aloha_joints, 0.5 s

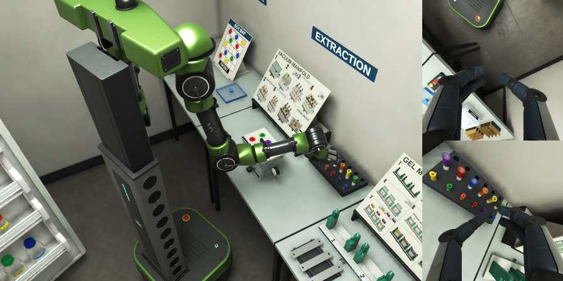R joints 39 6 96 22 -95 19, 523 -510 973, 60 -36 -71, 23 -77 59, 21, tips 0 -20 145, 12 19 146, -12 18 146. L joints 58 -16 128 -28 -95 -125, 203 482 1002, 7 -12 -99, -50 86 -14, 22, tips 0 20 146, 12 -19 146, -12 -18 146. Torso joints 768. Base. Camera -482 -950 2148, 45 54 -71, 72 -69 -7
[1.015, -0.272, 2.228, -0.490, -1.658, -2.177, 0.18, 0.000, 0.020, 0.146, 0.012, -0.019, 0.146, -0.012, -0.018, 0.146, 0.684, 0.099, 1.678, 0.382, -1.660, 0.340, 0.17, 0.000, -0.020, 0.145, 0.012, 0.019, 0.146, -0.012, 0.018, 0.146, 0.768, 0.000, 0.000, 0.000]

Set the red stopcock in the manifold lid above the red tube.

[1.014, -0.272, 2.228, -0.491, -1.657, -2.176, 0.18, 0.000, 0.020, 0.146, 0.012, -0.019, 0.146, -0.012, -0.019, 0.146, 0.684, 0.098, 1.677, 0.380, -1.658, 0.340, 0.17, 0.000, -0.020, 0.146, 0.012, 0.019, 0.146, -0.012, 0.019, 0.146, 0.749, 0.000, 0.000, 0.000]
